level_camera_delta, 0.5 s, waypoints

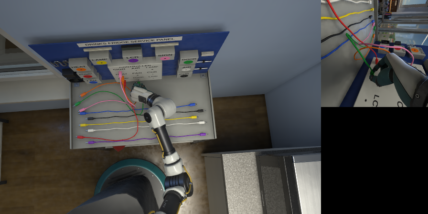R -102 1179 311, -9 63 77, -99 -2 -10, 1, tips 15 35 125, 16 57 126, 6 45 62, -10 43 56, -22 42 51. Base. Camera 1270, 0 98 18, 100 0 0

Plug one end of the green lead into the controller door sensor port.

R502499511500500500499t504538480i508464479r500500500l500500500 B500500500
